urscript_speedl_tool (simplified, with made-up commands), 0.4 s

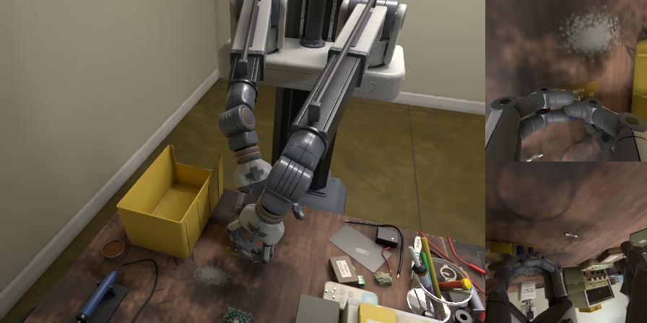R 58 595 531, 30 72 -63, 95 -16 26, 126, tips 0 -73 146, 12 74 147, -12 74 147. L 2 627 475, -32 94 8, -82 -32 48, 0, tips 0 6 127, 12 0 126, -12 -2 128. Camera 638, 0 62 79, 100 0 0

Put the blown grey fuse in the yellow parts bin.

right: speedl(in_tool([-0.025, 0.014, -0.041, 0.00, 0.00, 0.00]), a=5)
right: rq_move(0)
right: set_thumb([0.000, 0.001, 0.003])
right: set_index([0.000, 0.000, 0.000])
right: set_middle([0.000, 0.000, 0.000])
left: speedl(in_tool([0.004, 0.001, -0.024, 0.12, -0.03, 0.00]), a=5)
left: rq_move(189)
left: set_thumb([0.000, 0.044, 0.007])
left: set_index([0.000, -0.050, 0.005])
left: set_middle([0.000, -0.048, 0.005])
